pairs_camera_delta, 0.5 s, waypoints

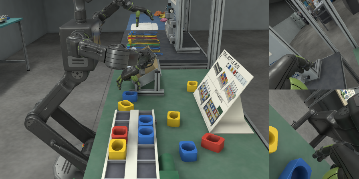R -29 -12 1506, 6 76 65, -99 -3 13, 90, tips 15 -6 124, 24 99 126, 7 100 126, -10 40 66, -21 39 59. L 71 -471 1912, 32 83 46, -90 42 -14, 96, tips 15 12 123, 21 -106 124, 4 -106 125, -13 -107 122, -28 -104 102. Base. Camera 654, -2 -92 -39

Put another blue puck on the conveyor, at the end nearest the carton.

R: position x=-1 y=+1 z=-1 grip=+1 thumb thumb_x=+0 thumb_y=-1 thumb_z=+1 index index_x=+0 index_y=+0 index_z=+0 middle middle_x=+0 middle_y=+1 middle_z=+0 ring ring_x=+0 ring_y=+0 ring_z=+0 little little_x=+0 little_y=+0 little_z=+0 | L: position x=+0 y=+0 z=+0 | base forward=+0 left=+0 turn_left=+0.0
